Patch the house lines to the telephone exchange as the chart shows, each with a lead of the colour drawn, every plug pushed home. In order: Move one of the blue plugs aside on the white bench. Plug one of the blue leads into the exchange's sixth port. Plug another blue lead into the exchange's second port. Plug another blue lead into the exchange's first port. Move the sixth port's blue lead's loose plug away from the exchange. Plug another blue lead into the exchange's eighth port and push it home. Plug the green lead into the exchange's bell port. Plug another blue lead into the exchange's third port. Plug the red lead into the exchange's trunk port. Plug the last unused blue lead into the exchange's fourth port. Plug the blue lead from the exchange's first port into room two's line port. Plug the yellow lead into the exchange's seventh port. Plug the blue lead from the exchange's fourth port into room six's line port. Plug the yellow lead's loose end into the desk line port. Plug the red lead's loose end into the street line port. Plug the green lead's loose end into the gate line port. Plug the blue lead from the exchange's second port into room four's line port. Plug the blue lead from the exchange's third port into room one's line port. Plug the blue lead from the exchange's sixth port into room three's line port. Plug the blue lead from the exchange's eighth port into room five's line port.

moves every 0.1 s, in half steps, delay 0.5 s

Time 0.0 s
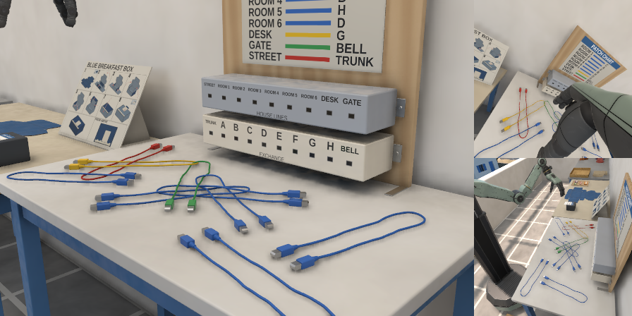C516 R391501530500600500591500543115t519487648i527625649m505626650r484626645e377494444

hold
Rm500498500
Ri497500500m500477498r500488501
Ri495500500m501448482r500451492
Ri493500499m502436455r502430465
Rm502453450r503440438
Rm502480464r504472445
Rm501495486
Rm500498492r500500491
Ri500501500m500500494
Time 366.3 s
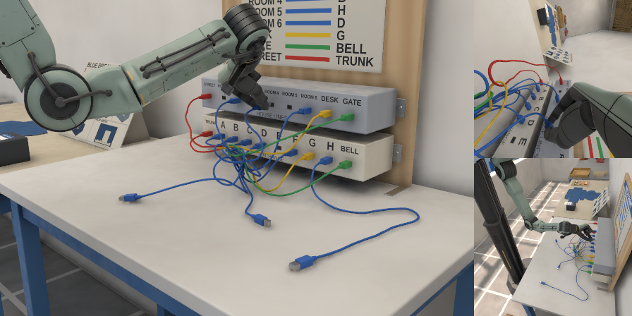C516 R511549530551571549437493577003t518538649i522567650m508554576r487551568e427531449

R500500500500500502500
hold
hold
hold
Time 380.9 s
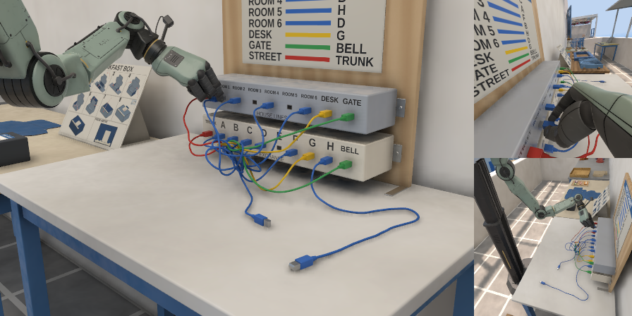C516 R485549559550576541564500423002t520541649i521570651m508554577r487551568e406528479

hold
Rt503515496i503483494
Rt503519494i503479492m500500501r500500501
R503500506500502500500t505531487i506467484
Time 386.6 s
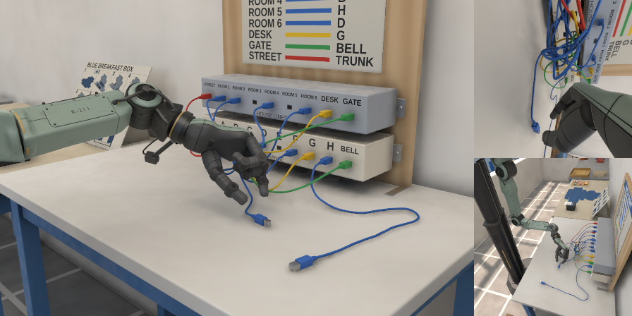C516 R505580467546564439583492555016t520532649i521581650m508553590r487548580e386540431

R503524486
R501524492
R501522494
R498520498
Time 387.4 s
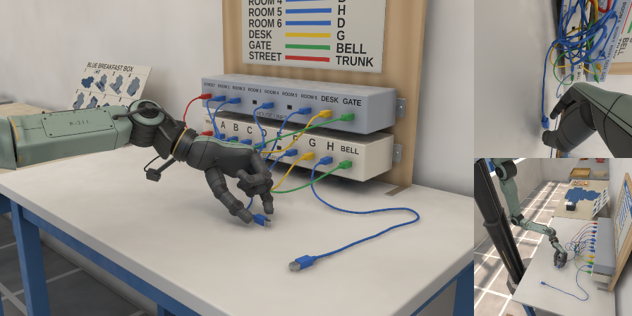C516 R507587463548564440581492558016t520532649i521581650m508553590r487548580e385540430

R493498493
R491496493t502499500
R491494493
R491494493
R492492495
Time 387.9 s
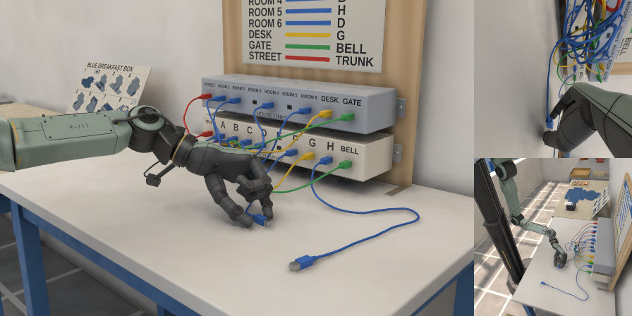C516 R507589462548564440581492558015t518533649i521581650m508553590r487548580e385540430

R492494495t499500500
R492494495
R494496495
R498498498
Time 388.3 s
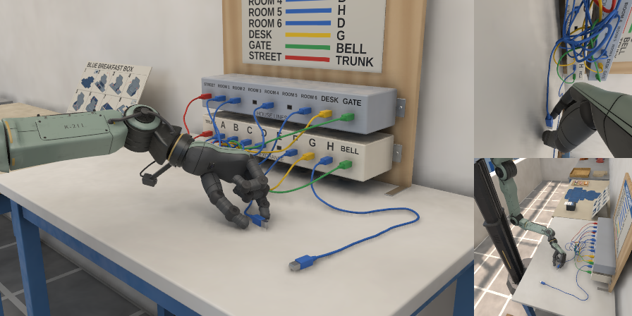C516 R505588461548564441581492558016t520532649i521581650m508553590r487548580e382539429

hold
hold
hold
R500498502500502500500
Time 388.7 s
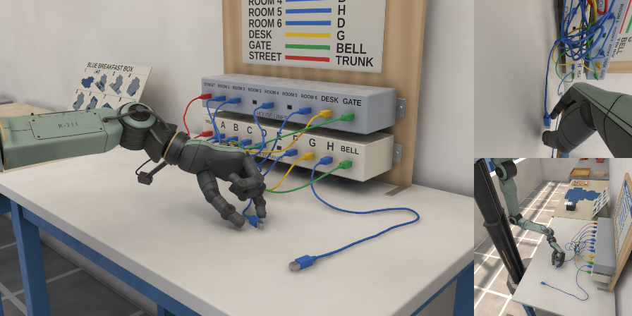C516 R503587460548564441581492558016t520532649i521581650m508553590r487548580e380539428

R500498502500504500500
R500500502500504500500
R500500500500504500500
R500498500500504500500
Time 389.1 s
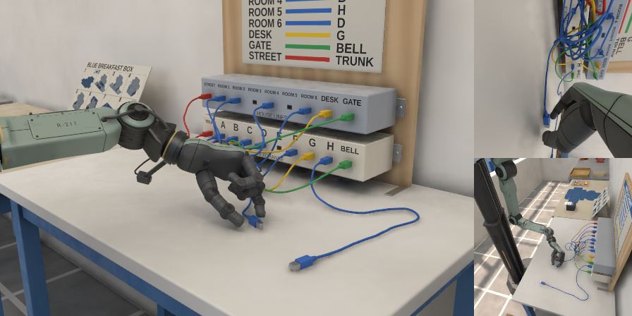C516 R503587459548564440581492558016t519532649i521581650m508553590r487548580e380539428

R500498500500504500500
R500500502500504500500
R500500502500504500500
R500498500500504500500
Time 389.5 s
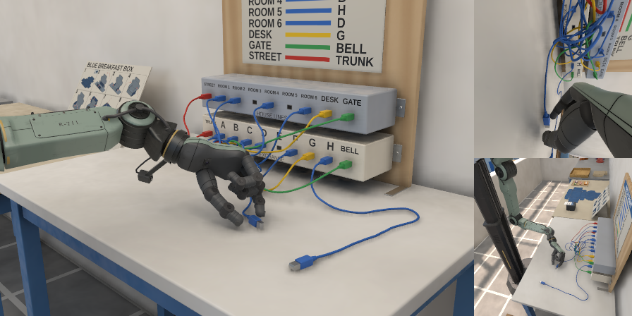C516 R503587460547564439583492555016t519532649i521581650m508553590r487548580e381539428

R500498500500504500500
R500498502500504500500
R500500502500504502500
R500500502500504500500
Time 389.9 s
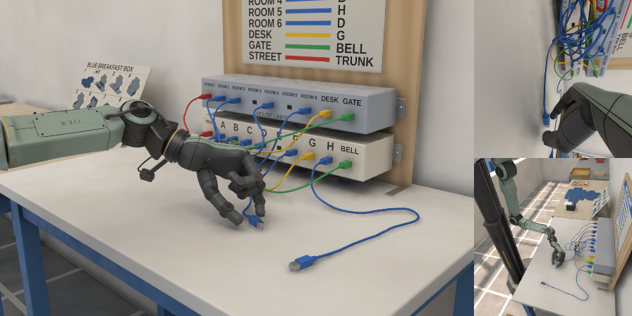C516 R503586460545564438585492553016t519532649i521581650m508553590r487548580e382539429

R502498500500504500500
R500498500500504500500
R500500500500504500500
R500500502500504500500
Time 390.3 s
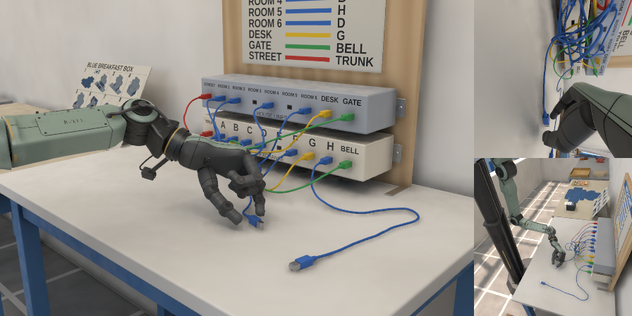C516 R503586460543564437586492550016t519532649i521581650m508553590r487548580e383539429

R500498502500504500500
R500498500500504500500
R498500500500504500500
R496500500
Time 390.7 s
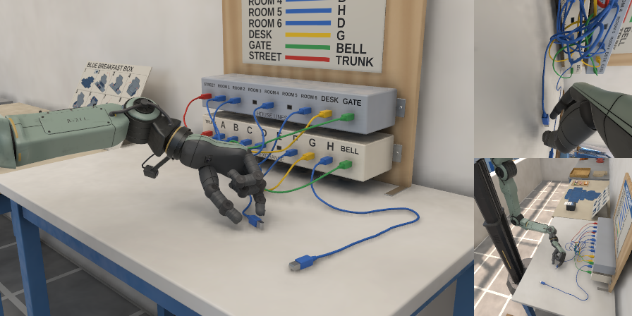C516 R503586460541564435588492548016t519532649i521581650m508553590r487548580e384539430

R496500498500502500500
R494502497
R500504500
R506506503
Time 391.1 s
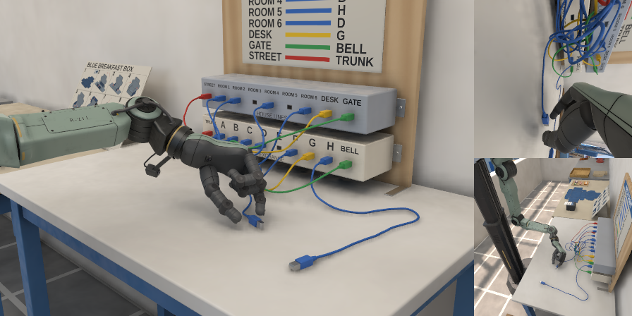C516 R503586460539564434589492545016t519532649i521581650m508553590r487548580e385540431

R510504505
R510504505
R510504503
R508504503
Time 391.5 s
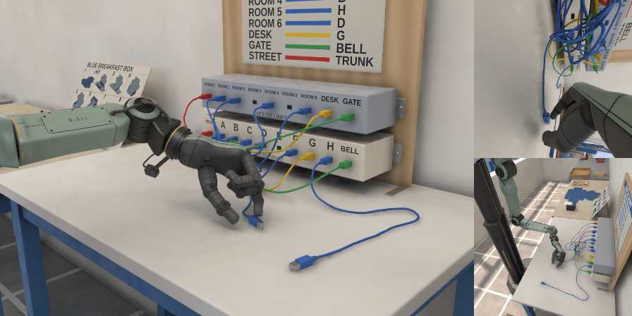C516 R502586460538564434590492544016t519532649i521581650m508553590r487548580e385540430

R508506505i499499500
R510506505
R510506505i500499500
R508506505
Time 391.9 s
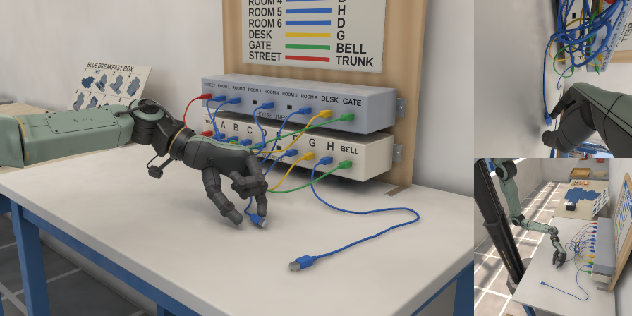C516 R504587461538564434590492544016t519532649i520581650m508553590r487548580e387540432

R504504502
hold
hold
R498492500t500504500i500496500
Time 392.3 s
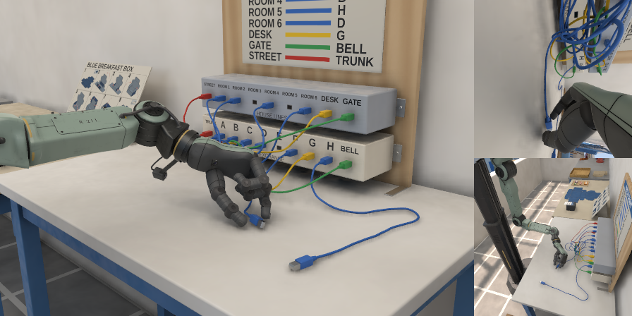C516 R506588462538564433590492544016t519532649i520580650m508553590r487548580e389540433

R498484500t501505500i501494500
R496486500502500496500
R494492497503500494500t500504500i500495500
R492498497503500494500t500504500i500497500
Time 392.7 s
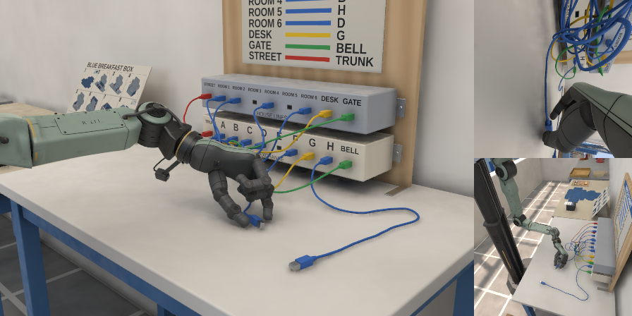C516 R506589462538564434590492544016t519532649i520580650m508553590r487548580e390540434

R494500499503500492500t500502499i500496499m500500499
R494500499503500492500t500507498i501491498m500499497r500500498
R492500499503500494500t500499500i500499500m500499500r500501500
Rt500504499i500497499m500500499r500500499
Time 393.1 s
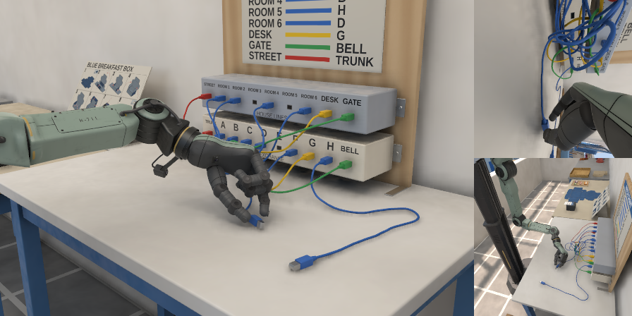C516 R506587462539564434589490544008t520537649i521575650m508553590r487548580e389540433

Rt500498501i499505501m500500501r500500501
hold
hold
Ri500501500
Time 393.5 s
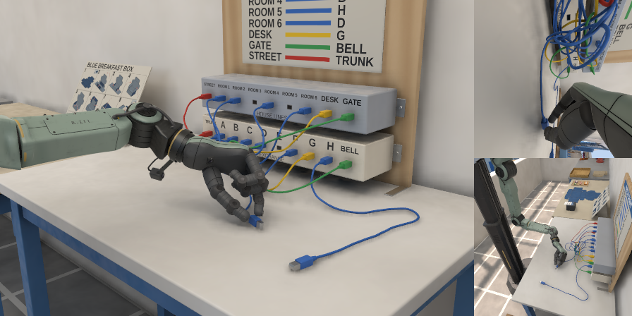C516 R504586462542564436589485544000t520542647i522568649m508552588r487548579e386540431

hold
Rt500499500i500502500
R498500498t500498500
R499500494
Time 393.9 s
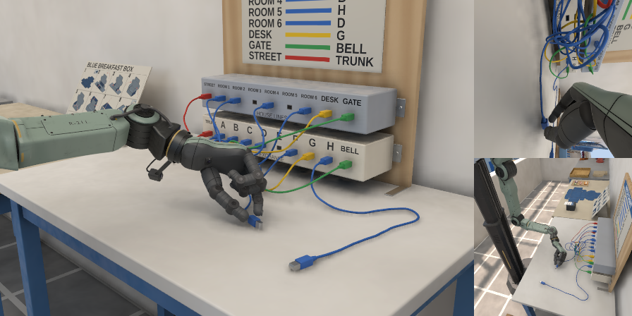C516 R504586462543564436589484543002t519540648i521571650m508552589r487548579e386540431

R499502494
R498506498
R500506500
R504504502
R506504503
R506502503
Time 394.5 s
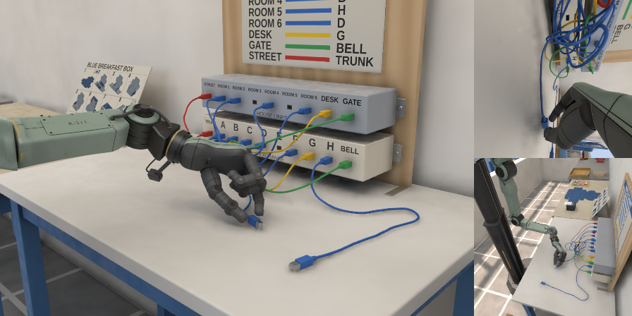C516 R504586461543564436589484543005t519539648i521573650m508552589r487548580e385540430

R506502503500500498500
R506504503
R508504503
R508502503
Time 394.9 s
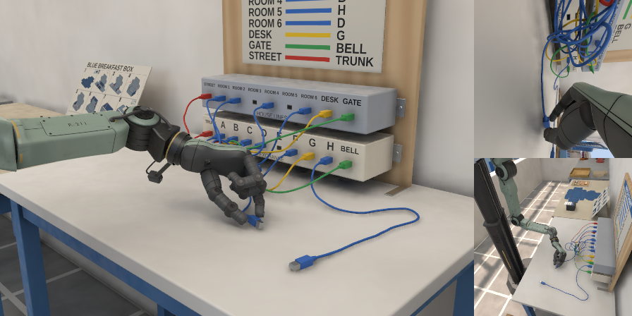C516 R504587461543564436589484544006t519538648i521574650m508552589r487548580e385540430

R506502503
R504504502
R504504502
R504502502500500502500
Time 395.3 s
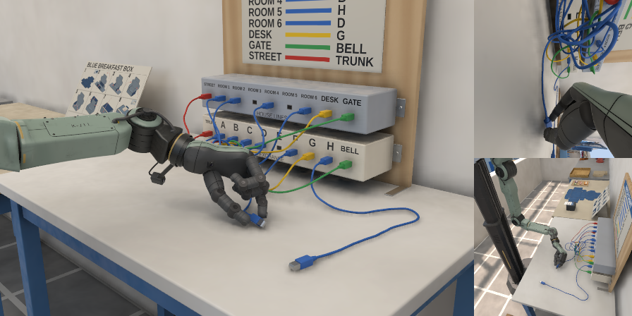C516 R506588462544563436588483543006t519538648i521574650m508552589r487548580e387540432

R504502500
R504502500500500502500
R502502500500500502500
R502502500500500502500t502501501
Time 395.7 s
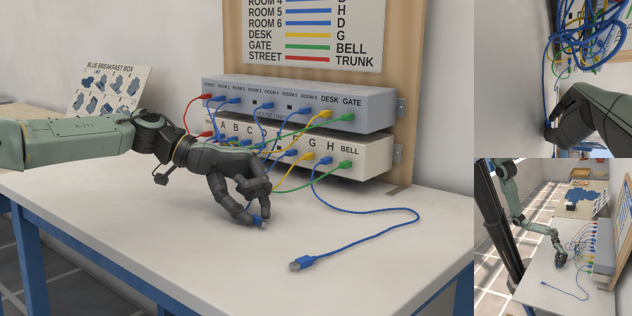C516 R507589462544563436588483543006t519538648i521574650m508552589r487548580e388540432

R502502500500500502500
R502502500498500502500t503501500
R502504500498500502500
R502504500500500502500
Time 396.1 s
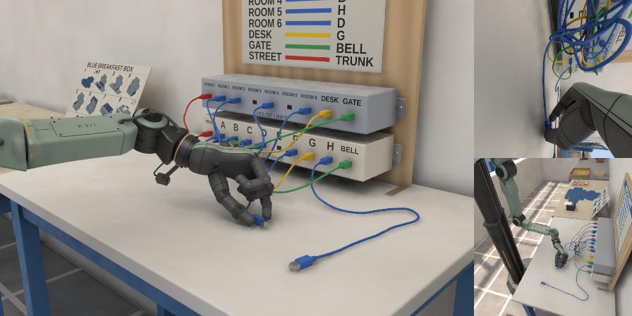C516 R507589463543564436589485544006t518538648i521574650m508552589r487548580e389540433

R502502500500500504500t504501500
R502502500
R502504502500500502500
R502504502500500502500t505502500
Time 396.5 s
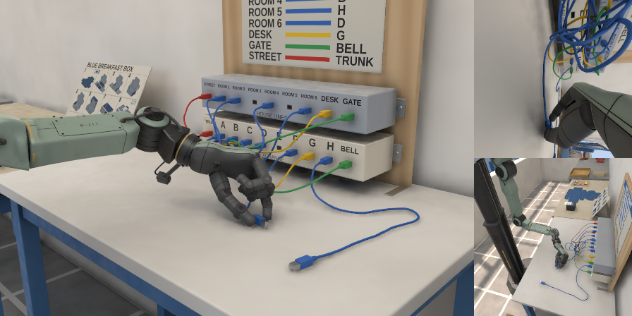C516 R508589463542564435589486544006t518538649i521574650m508552589r487548580e389540433

hold
hold
R500500500500496500500t506503500
R498496500502492498500
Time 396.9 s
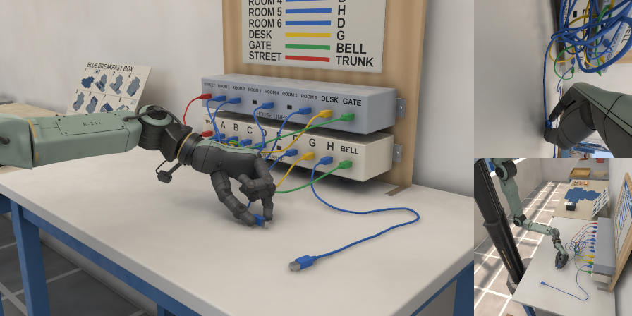C516 R508589463540564434589489544007t518537649i521574650m508552589r487548580e390540434

R498496500502492498500
R496494500500492498500t504502499
R498494500500492498500
R498494500502494498500t499500500
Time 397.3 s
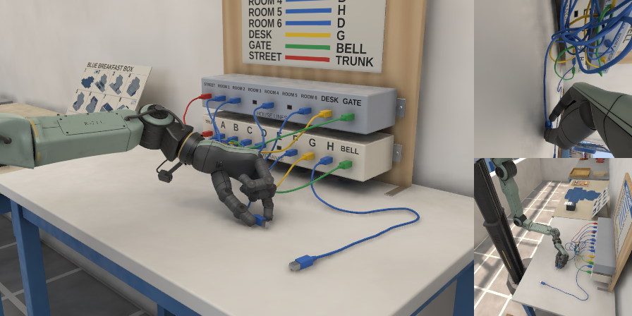C516 R508589463539564434589490544007t518537649i521574650m508552589r487548580e391540434

R498492498502494498500t497498500
R496492496500492498500t496498500
R496494498502492498500
R494494497502494496500
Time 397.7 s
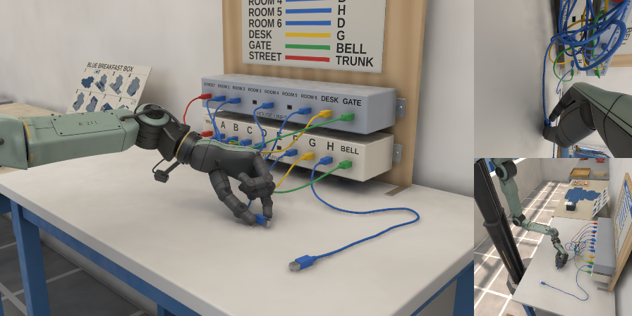C516 R508588463544564437586489549004t524540649i521574650m508552589r487548580e387540432

R491496493503498494500
R489498491503500494500
R491502493502500496500
R494506495502500496500
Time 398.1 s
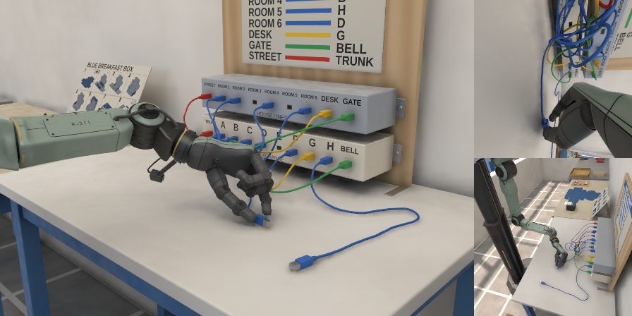C516 R507586463548564440583487554005t521539648i521574650m508552589r487548580e384539430

R498508500
R502506500502500498500
R504504502502500496500
hold
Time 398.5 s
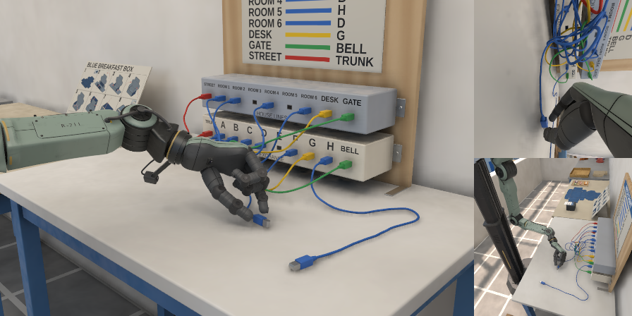C516 R505586462552564443582483555006t520538648i521574650m508552589r487548580e381539428

R504504502
R504504502502500498500
R506504503
R506506503
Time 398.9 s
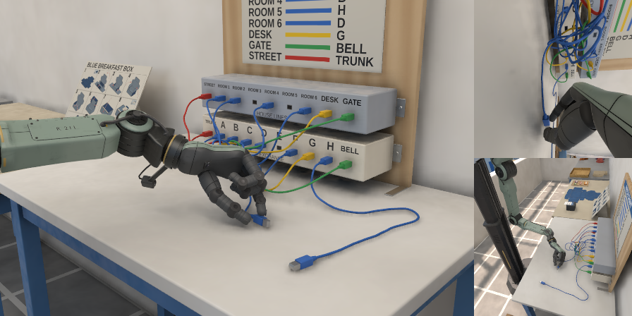C516 R505587461553564444581480555006t520538648i521574650m508552589r487548580e380539428

R506506503500500498500
R504506502
R504506502i500499500
R504506502
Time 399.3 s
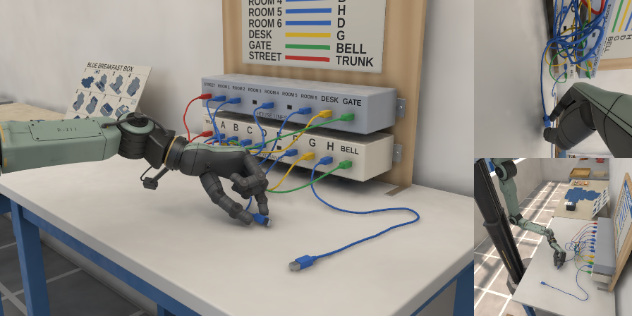C516 R506587462554563444581478554006t520538648i521574650m508552589r487548580e381539428

hold
hold
Ri500499500
R502500500t501503501
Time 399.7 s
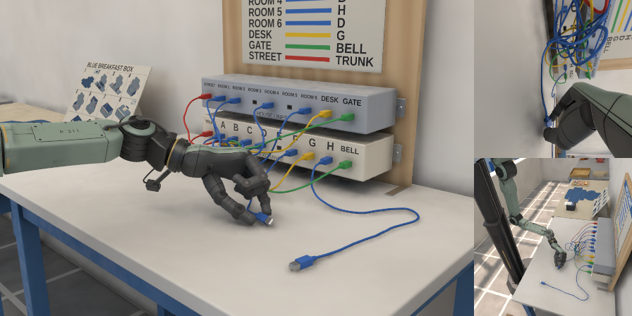C516 R507588463555563445581477554006t520538648i521575650m508552589r487548580e382539428

hold
R502502500t501504500
Rt500501500i500498500
Rt501504499i501494499r500500499
Rt502507498i502490497m500500496r500500496
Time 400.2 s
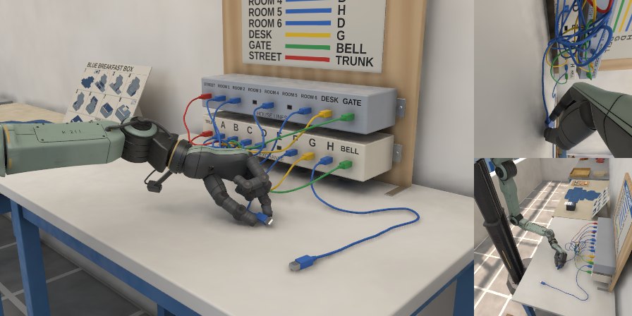C516 R508588463555563445581477554006t519539648i521574650m508552589r487548580e382539429

Rt502505498i501493498
Rt501503499i500496499m500500496r500500496
Rt501504499m500500496r500501497
R500502502
